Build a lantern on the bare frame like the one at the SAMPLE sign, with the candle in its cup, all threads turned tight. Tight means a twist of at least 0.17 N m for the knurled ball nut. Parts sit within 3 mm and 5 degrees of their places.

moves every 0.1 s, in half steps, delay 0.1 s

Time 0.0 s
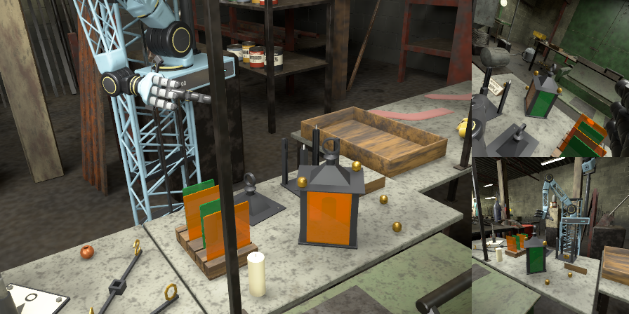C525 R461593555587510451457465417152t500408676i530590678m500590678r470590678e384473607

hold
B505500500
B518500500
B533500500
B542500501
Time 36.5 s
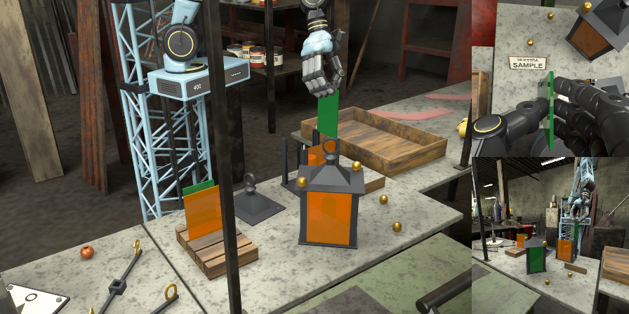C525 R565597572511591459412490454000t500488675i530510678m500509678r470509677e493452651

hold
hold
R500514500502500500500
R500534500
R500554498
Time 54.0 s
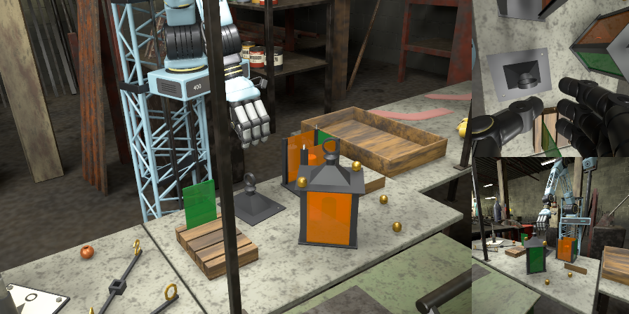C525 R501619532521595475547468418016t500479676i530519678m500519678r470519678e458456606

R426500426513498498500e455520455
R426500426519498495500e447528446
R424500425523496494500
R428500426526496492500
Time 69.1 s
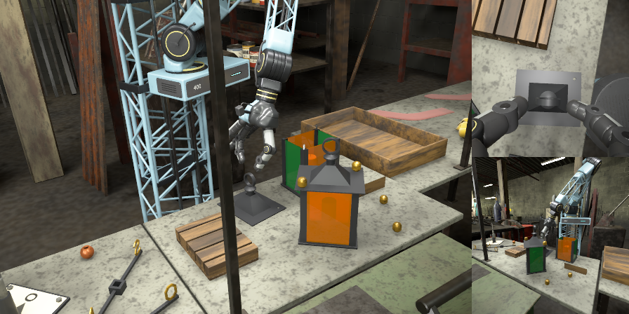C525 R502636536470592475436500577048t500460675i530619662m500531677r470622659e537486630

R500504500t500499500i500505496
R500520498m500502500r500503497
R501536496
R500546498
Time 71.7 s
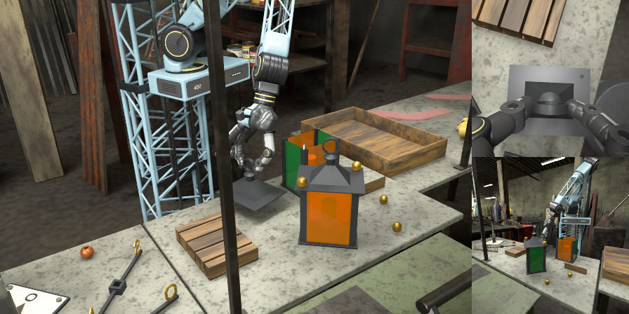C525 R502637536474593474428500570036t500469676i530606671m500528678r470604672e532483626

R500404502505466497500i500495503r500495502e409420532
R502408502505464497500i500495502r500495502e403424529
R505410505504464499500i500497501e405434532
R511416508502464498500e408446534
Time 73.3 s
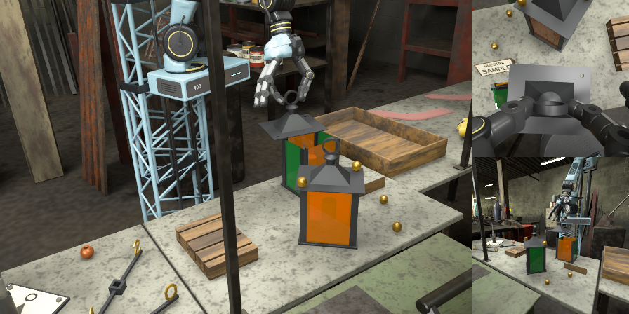C525 R537595556512594467405501468036t500469676i530595676m500528678r470595677e483449648

R549512531496476499500e511506496
R535518521496482497500e513508494
R520522514498490498500e514508488
R509520508500496498500e512506488
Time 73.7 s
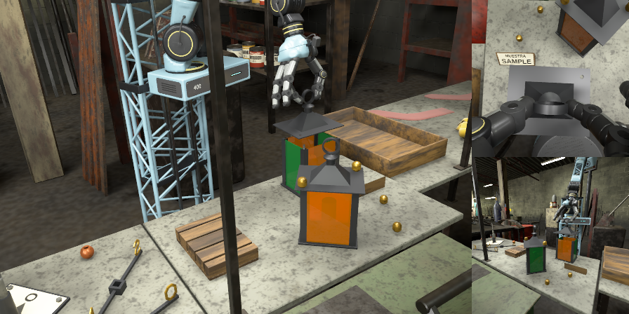C525 R549599563518593467413500451036t500469676i530595676m500528678r470595677e486450648

R502512502e510504492
R500506502e503502494
hold
hold
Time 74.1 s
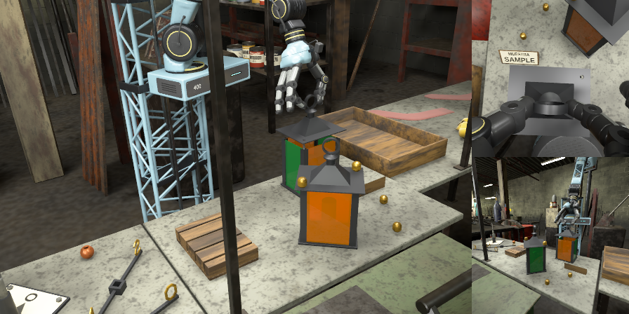C525 R550603564520592467414500450036t500469676i530595676m500528678r470595677e489451646

hold
hold
hold
R498498500
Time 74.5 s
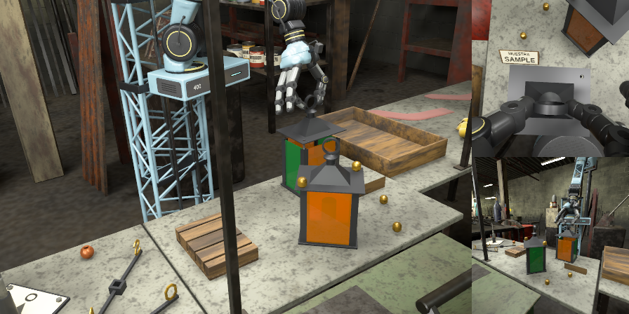C525 R550603564520592467414501450036t500469676i530595676m500528678r470595677e489451646

R496502499
R496504499
R498504500
R500506500
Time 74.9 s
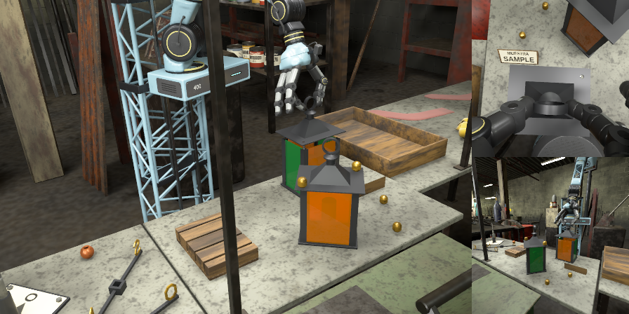C525 R550604564520592467414500450036t500469676i530595676m500528678r470595677e489451646

R498506500
R498504500
R498504502
R500506502
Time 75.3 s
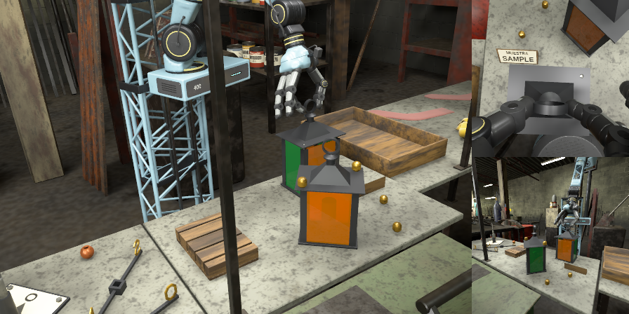C525 R550606564520592467414501450036t500469676i530595676m500528678r470595677e491452644

R500506500
R498506500
R498504500
R500502502
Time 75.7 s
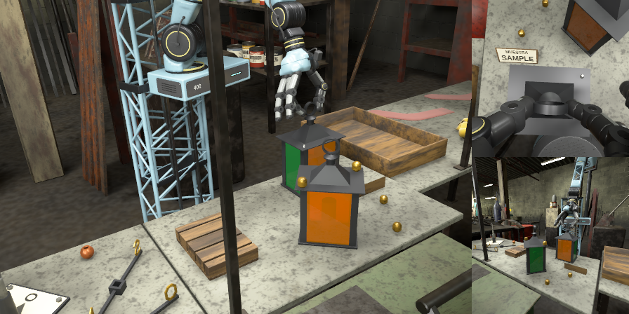C525 R550608564520592467414500450036t500469676i530595676m500528678r470595677e492453643

R500498502
hold
hold
R498502500t500516495m500476492
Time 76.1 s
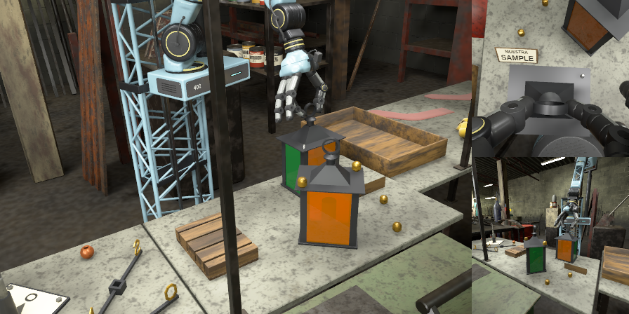C525 R550609564520592467414501450036t500469676i530595676m500528678r470595677e493453643

Rt500504499m500494499
R498502500t500499500m500501500
hold
Rm500501500
Rt500500499m500501500
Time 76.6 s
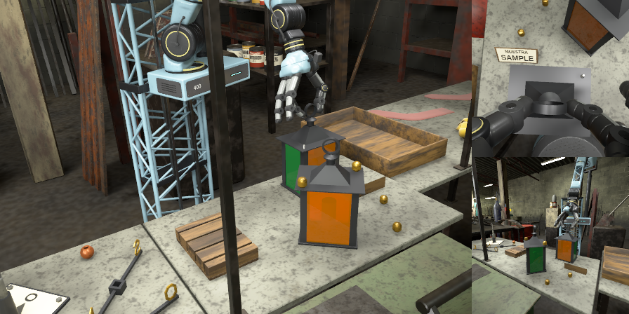C525 R550609564520592467414501450041t500466676i530595676m500530678r470595677e493453643

Rt500497500m500504500
Rt500493500i500512494m500508500r500512493
Rt500490500i500520489m500508500r500517491
Rt500494500i500520488r500517490
R500498500t500498500i500516489r500516489
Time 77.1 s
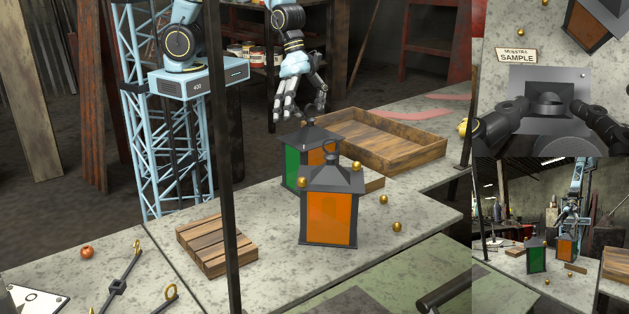C525 R549610564520592467414501450053t500460676i530606671m500537678r470605671e493453643

R500486500i500511491r500511491
R500468500i500507494m500499500r500510492
R507448495500494502500t500504500i500503497m500495500
R516438489499484506500t500507500m500492500
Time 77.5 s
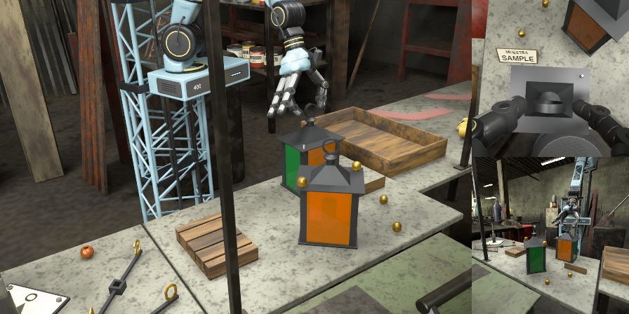C525 R549606564520592467414501450057t500458676i530621660m500539678r470619662e491452644

R528454481498476510500t500510500m500490500
R537480476498470514500t500510500m500495500
R541496473498466514500t500505500m500495500
R541500473500464512500t500501500m500499500
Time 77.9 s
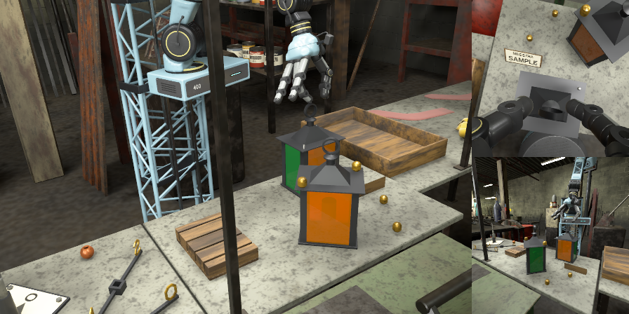C525 R555597560519593469423494436039t500467676i530621660m500530678r470623658e488451645

R539498473500464512500t500504499i500502498m500491498r500500499
R541500473498464512500t500502500i500504497m500498500r500501498
R541504473498464512500t500503499m500496499r500502498
R537508476500464510500t500500501m500503501r500506494
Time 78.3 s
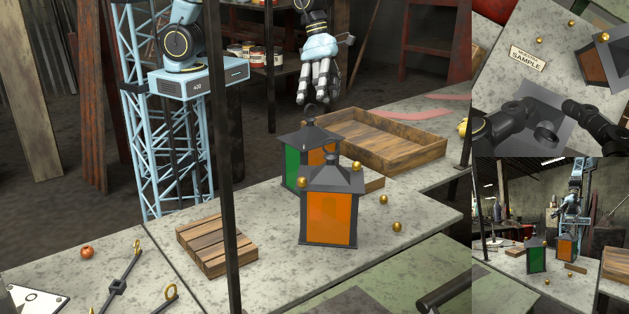C525 R564597555517595473445487418030t500471675i530621660m500524677r470620661e494454638

R533512477500464510500t500500501r500505496
R530518479499464508500m500502501r500505496
R530522481499464508500
R528526481501464508500r500501499
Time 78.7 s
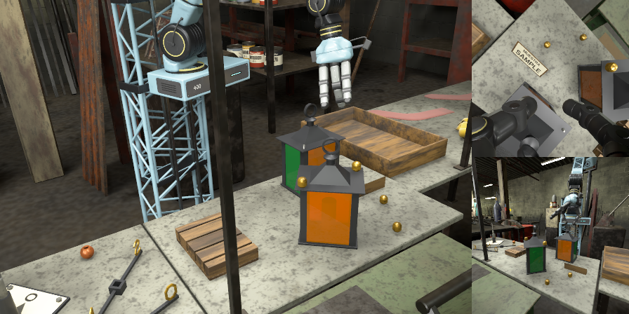C525 R572600550516596477471482406032t500471676i530625657m500526678r470624658e499459630

R526530482501464506500r500501499
R525532484501464506500
R523532486501464506500
R523534484501464506500
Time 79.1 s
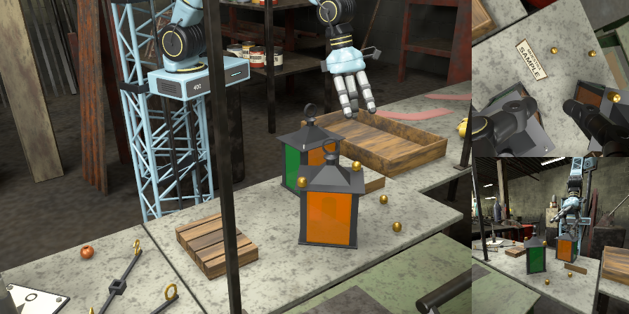C525 R578606546515597482499482402032t500471676i530625657m500526678r470623658e504464621

R521536484501464506500
R521538485501464506500
R521538485501464504500
R521538485501462504500
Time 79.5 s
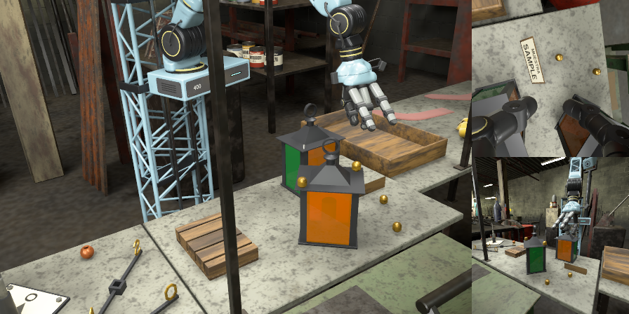C525 R583614543514598487528483405032t500471676i530625657m500526678r470623658e508470611

R519540485501462506500
R521540487499464506500
R521540487501464504500
R519542487501464504500
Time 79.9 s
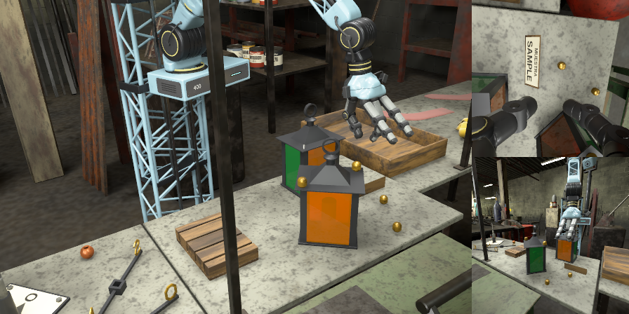C525 R587623540512599491554486417032t500471676i530625657m500526678r470623658e512478601

R519542485501464506500
R521542487501464506500
R521542487501464504500
R519542487501464504500
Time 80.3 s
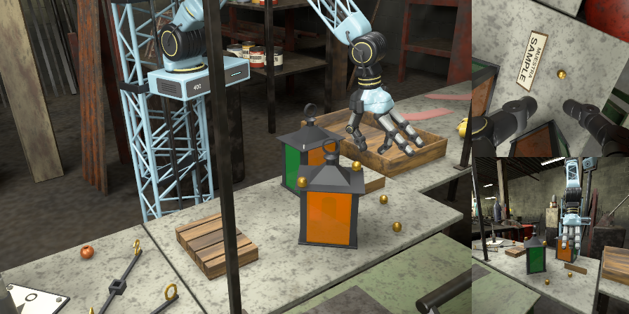C525 R592632537509599495576490435032t500471676i530625657m500526678r470623658e515487592

R519542487501464506500
R521542487501462506500
R521542487501462506500
R519542487501464504500
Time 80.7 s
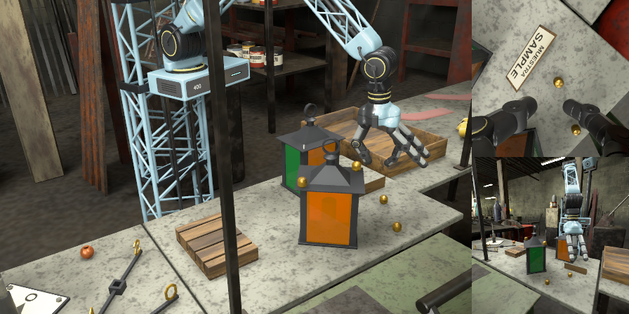C525 R596642535505600499591495460032t500471676i530625657m500526678r470623658e519497585

R519542487499466504500
R519542487499466506500
R516542491499474504500
R509540496500484502500
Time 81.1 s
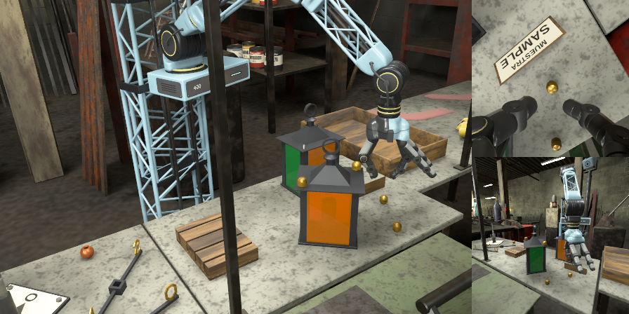C525 R600651532501600500599499486032t500471676i530625657m500526678r470623658e523508579

R502526498500492500500
R500510500
R500502500
hold
